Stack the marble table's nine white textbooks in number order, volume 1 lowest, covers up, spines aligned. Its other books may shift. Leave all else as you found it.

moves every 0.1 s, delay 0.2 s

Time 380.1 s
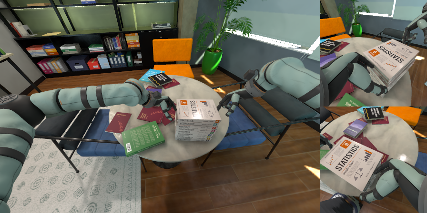C544 R558584327447570453496553585041t513503604i510576605m505537563e614552261 L508588329558574466464486408039t512497605i510426605m505463562e403550298 E507531

Ri505499501 Li505497500
Ri505499501
R497498499
Li504497500
Ri505499500
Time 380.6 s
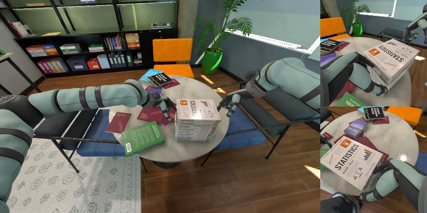C544 R559585327447570453495553585041t513503604i512576606m505537563e614552261 L507588329558574466464486408040t512497605i512425605m505463562e402550298 E507531

R497498498
R499498498 L499498498i505498500
R501497499 L497498498
R502497499501499501500 L495497498i504498500
R502496498 L495496498
R501492498i498500500 L497493499i497501500
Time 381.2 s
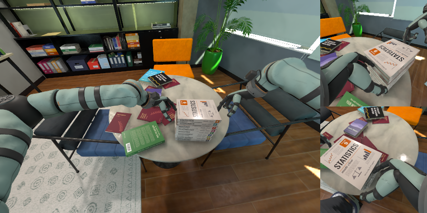C544 R560585327447570453495553584041t513503604i515576605m505537563e615552260 L507588329558574466464486408041t512497605i515424605m505463562e402550298 E507531

R500487499i496500500 L498488499i496502500
R500481499 L497481499
R501477499i498500500 L497476499
R503476499 L495476499
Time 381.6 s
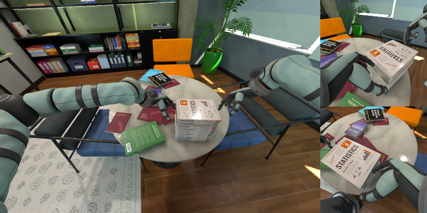C544 R561582326447570453494553585041t513503604i515575606m505537563e615551260 L506586329558574466463486408041t512497605i514423605m505463562e401548297 E507531

R504480499 L494480499
R502489499 L496489500
R499496499
hold
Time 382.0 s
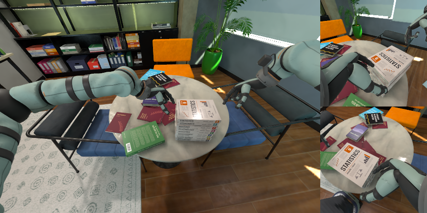C544 R562573326447570453494553585041t513503604i513575606m505537563e615546260 L504576329558574466463486408040t512497605i513424605m505463562e399543296 E507531

hold
R504496495t500496500i500504500 L493496495t500505500i499495500
R510493490t500490500i500510499 L486493492t501511499i500490499
R517489484t500487499i500513498 L477489487t500513498i500488498
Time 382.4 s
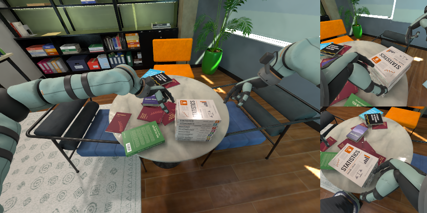C544 R562572326447570453494553585041t513503604i513575606m505537563e615546260 L504576329558574465463486408040t512497605i513424605m505463562e399543296 E507531

R524485480 L469486483
R529482476 L463484481t500505499
R532482474 L460483479i500499500
R531483475 L462483479
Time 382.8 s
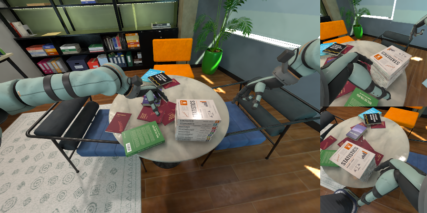C544 R570568320446570453494552585059t513491604i513588604m505537563e619543253 L495572324559574466463487408058t513509603i513412604m505463562e391540290 E507531

R527484478 L466485482
R520489484 L474489487
R512492490 L483492491
R506495495 L491496496
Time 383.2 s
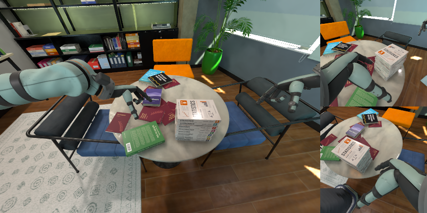C544 R584561310446570453494552585061t513489603i513589604m505537563e624538241 L479565316559574466463487408061t513511603i513411604m505463562e378534276 E507531

R501498498
hold
hold
hold
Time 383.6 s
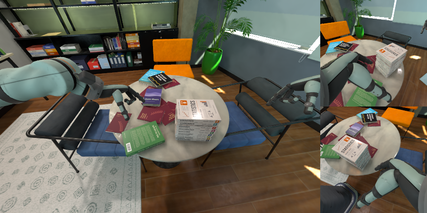C544 R588560307446570453494553585061t513489603i513589604m505537563e625536238 L475563314558574466463486408061t513511603i513411604m505463562e375533271 E507531

hold
hold
hold
hold
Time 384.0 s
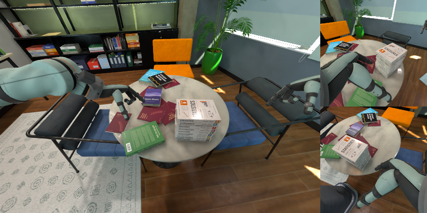C544 R588560307447570453494553585061t513489603i513589604m505537563e625536238 L475563314558574466463486408061t513511603i513411604m505463562e375532271 E507531

hold
hold
hold
hold
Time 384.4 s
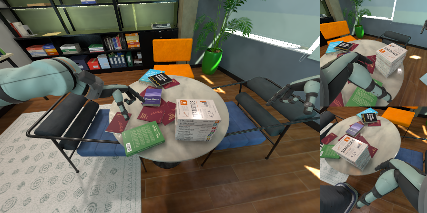C544 R588560307447570453494553585061t513489603i513589604m505537563e625536238 L475563314558574466463486408061t513511603i513411604m505463562e375533271 E507531

done
